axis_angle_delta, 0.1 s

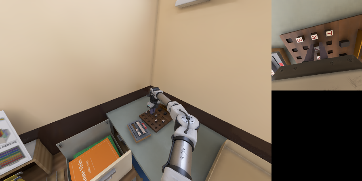R 899 108 839, 1 0 -100, 84 -54 1, 17. Base. Camera 255 32 1424, 82 30 -49, 35 -94 0

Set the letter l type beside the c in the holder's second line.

position: 0.0 0.0 0.7; gripper: 0.0
base: 0.0 0.0 0.0
